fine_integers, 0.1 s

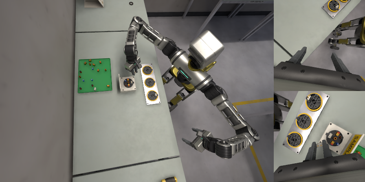R 360 -244 128, -5 30 -95, 98 19 1, 21. L 379 306 178, 0 -42 -91, -100 -1 0, 84. Base. Camera 700 61 953, -29 -21 -93, -77 63 10
36002,-24408,12829,-18413,-22291,-2936,2085,37897,30556,17777,19882,-19785,4373,8387,0,0,0

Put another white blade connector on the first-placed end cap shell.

32207,-19821,12769,-14510,-24640,-2283,0,37892,30589,17721,19880,-19778,4376,8387,8,-6,-4
